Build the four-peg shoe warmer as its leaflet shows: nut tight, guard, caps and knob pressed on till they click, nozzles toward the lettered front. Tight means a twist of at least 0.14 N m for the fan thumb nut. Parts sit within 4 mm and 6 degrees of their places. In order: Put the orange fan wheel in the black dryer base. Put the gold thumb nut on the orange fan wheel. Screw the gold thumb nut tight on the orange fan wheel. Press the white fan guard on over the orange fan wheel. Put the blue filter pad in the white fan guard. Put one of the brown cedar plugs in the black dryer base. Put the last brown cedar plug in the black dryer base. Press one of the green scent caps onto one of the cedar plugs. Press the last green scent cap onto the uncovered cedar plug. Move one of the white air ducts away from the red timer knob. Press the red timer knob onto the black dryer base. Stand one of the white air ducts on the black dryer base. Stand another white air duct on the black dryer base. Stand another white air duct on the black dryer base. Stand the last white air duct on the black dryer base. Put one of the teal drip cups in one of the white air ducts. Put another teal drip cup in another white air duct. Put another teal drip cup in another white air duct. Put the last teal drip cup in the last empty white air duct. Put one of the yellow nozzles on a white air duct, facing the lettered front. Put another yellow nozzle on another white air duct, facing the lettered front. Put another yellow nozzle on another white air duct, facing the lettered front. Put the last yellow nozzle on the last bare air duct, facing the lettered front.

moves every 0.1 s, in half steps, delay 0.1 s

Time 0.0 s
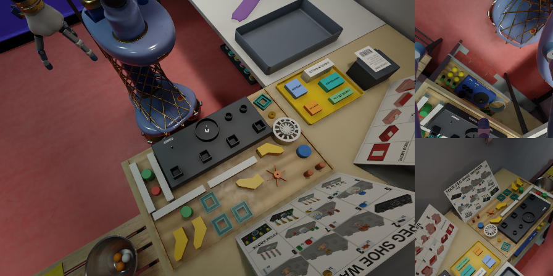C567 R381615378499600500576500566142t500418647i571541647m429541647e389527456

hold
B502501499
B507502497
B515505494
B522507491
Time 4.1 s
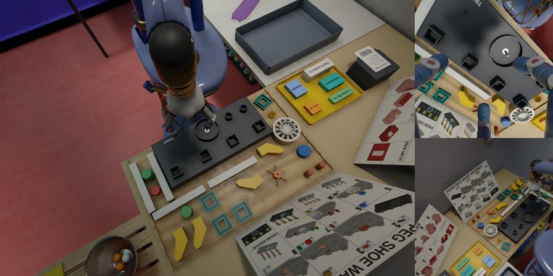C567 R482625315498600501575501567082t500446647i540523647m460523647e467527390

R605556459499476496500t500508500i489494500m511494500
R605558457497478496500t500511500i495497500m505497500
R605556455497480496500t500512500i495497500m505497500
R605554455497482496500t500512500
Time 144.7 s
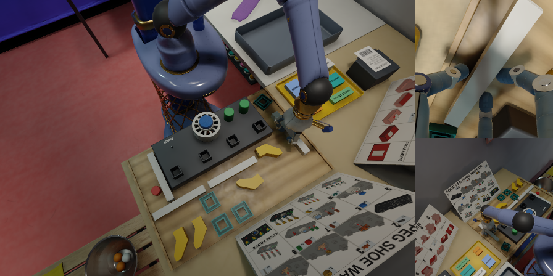C567 R561673327503600500412502452039t500470646i521514645m479515645e531564389

Ri504501501
Ri502500501m498500501
R500498500
R498486498
R496472499
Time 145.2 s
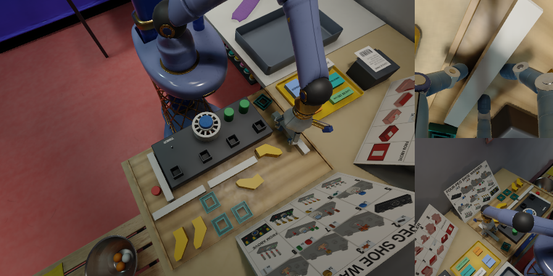C567 R561673327503600500412502452045t500469647i526515646m474515647e531564389

R482454488
R466440472t500502500i499499500m502499500
R441438456t500503499i497498499m503498499
R419446443500502500500t500509497i489494496m511494496
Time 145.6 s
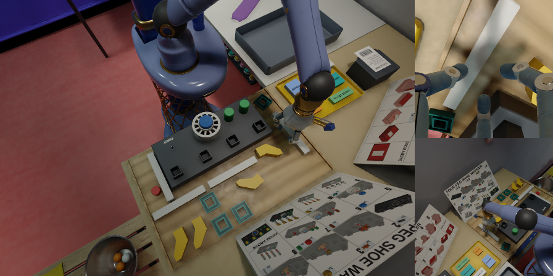C567 R558663324503600500412503452045t500470647i526515647m474515647e527559389

R403454441500506500500t500502500i498499500m502499500
R395464444502514500500t500505499i494497498m506496498e468476470
R390472449502522502500t500497501i503502502m496502502
R389478455504528501500
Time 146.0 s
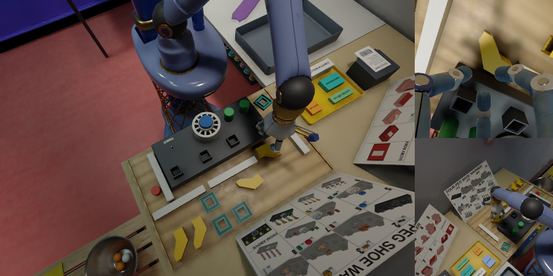C567 R538653312504600500410504457032t500475646i520512645m480512645e519552382

R385484459504536499500t500497501
R382488462504544499500
R382492466506550501500
R382494466506554501500i501500500e482510456
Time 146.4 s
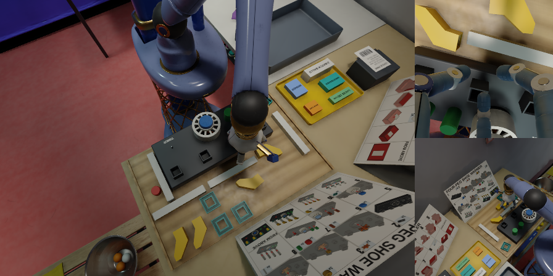C567 R513649303505600502402505482037t500473646i523513646m477513647e512548374

R380498466506556501500
R380500468504554501500
R382502466504548501500
R382504464502542502500
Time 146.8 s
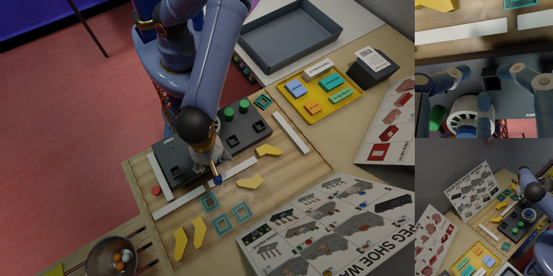C567 R484649295506600504404505528038t500473646i523513647m476513647e505551360

R382508462502532502500
R385512459502524502500e456534431
R388522453500516502500e452542428
R394532450498510502500e444548429
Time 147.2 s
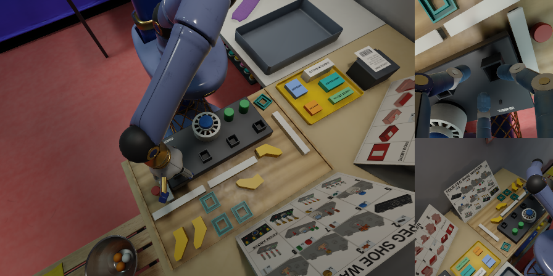C567 R461651287507600505412504548038t500473646i523513647m476513647e497556348

R413544456
R441554466498502500500
R469550480
R491540491
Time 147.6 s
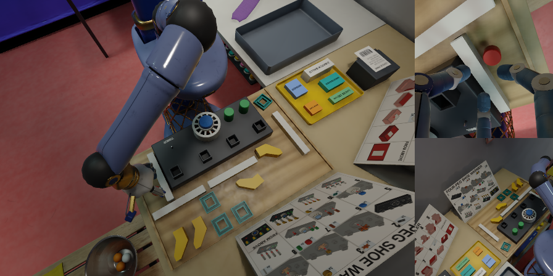C567 R442661278507600505415503552038t500473646i524513647m476513647e485569333

R502524498
hold
hold
hold
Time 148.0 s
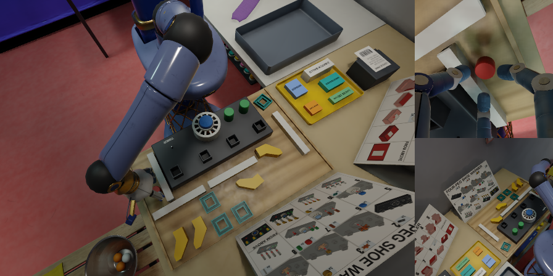C567 R441666277506600505415503552038t500473646i523513647m476513647e485570332

hold
R498506500
R496514503
R496524503
R498530500
